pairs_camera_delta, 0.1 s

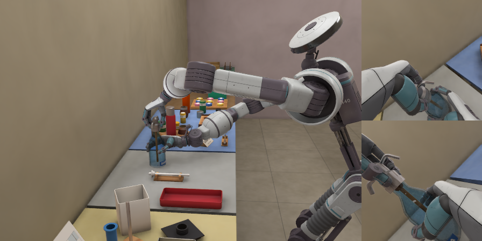R -147 163 1935, -65 46 -60, -73 -19 65, 75, tips 24 11 153, 31 105 154, 7 107 155. L -140 21 1909, 3 95 31, 97 5 -24, 36, tips 21 -27 153, 30 -82 154, 6 -84 154. Base. Camera 848, -3 -95 -31

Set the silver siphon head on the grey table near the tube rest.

R: position x=+1 y=+9 z=+3 rotation rx=-0.4 ry=+0.2 rz=-0.5 grip=-15 thumb thumb_x=+0 thumb_y=+40 thumb_z=-6 index index_x=-2 index_y=-26 index_z=-2 middle middle_x=-1 middle_y=-13 middle_z=-2 | L: position x=-3 y=-17 z=-6 rotation rx=+0.0 ry=+0.1 rz=-0.3 grip=-15 thumb thumb_x=+3 thumb_y=-27 thumb_z=-7 index index_x=+0 index_y=+17 index_z=-5 middle middle_x=+0 middle_y=+10 middle_z=-4 | base forward=+0 left=+0 turn_left=+0.0
